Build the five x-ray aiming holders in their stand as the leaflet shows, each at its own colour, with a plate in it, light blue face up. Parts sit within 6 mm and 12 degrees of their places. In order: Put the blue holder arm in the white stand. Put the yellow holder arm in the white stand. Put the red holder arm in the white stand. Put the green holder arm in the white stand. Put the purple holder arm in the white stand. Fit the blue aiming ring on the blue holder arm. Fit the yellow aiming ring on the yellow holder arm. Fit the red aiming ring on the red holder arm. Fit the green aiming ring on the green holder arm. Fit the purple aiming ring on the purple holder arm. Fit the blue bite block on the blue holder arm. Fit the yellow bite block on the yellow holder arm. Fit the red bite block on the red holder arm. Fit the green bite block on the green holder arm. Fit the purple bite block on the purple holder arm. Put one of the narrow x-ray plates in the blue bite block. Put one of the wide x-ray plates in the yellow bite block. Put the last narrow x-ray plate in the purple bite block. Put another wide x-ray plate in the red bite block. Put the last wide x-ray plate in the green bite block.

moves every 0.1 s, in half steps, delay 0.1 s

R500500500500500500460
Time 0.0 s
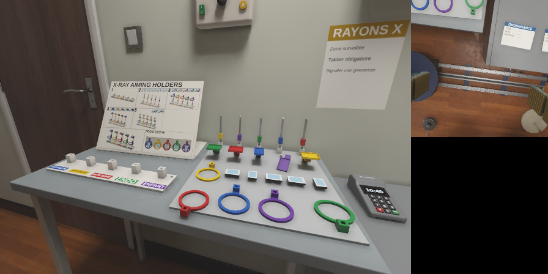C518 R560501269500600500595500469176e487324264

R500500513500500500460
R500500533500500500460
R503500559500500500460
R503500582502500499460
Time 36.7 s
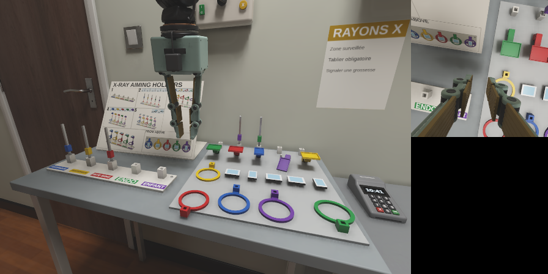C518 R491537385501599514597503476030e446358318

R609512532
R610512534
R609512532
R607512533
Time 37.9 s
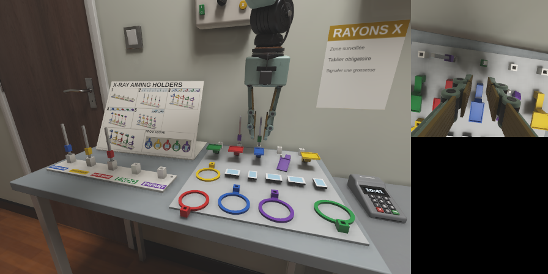C518 R546546409502599513596501474030e480385336

hold
R500500500
hold
R500502503
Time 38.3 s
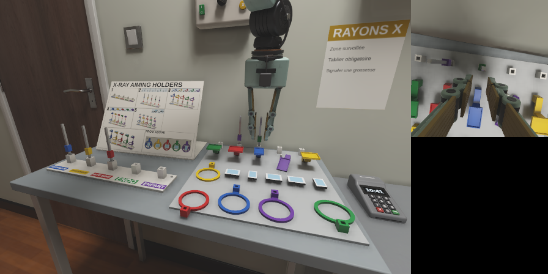C518 R546547409503599514596500473030e479385336

R505508514
R507518525
R509522531
R508518529
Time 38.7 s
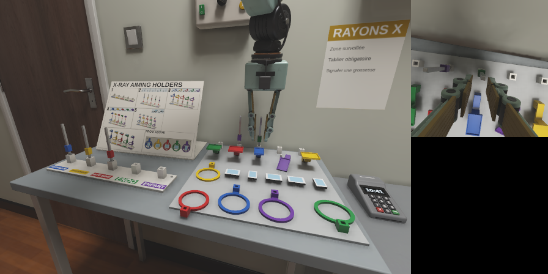C518 R548550414503599514596500473030e481389339

R507516522
R504510515
hold
hold
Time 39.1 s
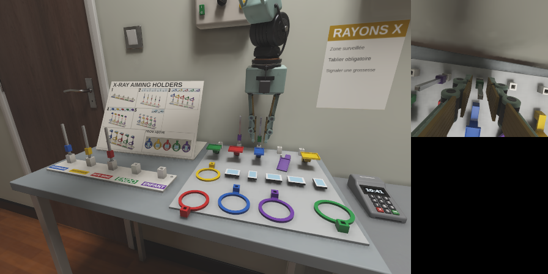C518 R549552417503599514596500473030e482392342

R500500500
R500500500500500500470
hold
hold
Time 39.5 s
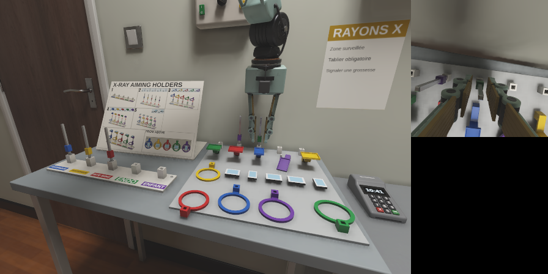C518 R549552417503599514596500473025e482392342

hold
hold
hold
hold
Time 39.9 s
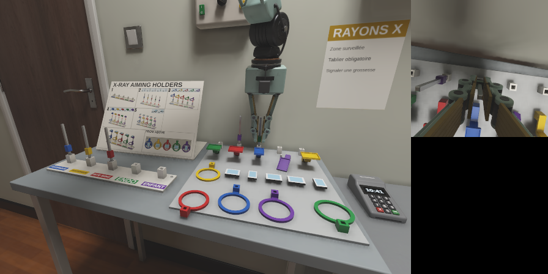C518 R549552417503599514596500473013e482392342

hold
R500484500
R500466500
R495456496
R487460493
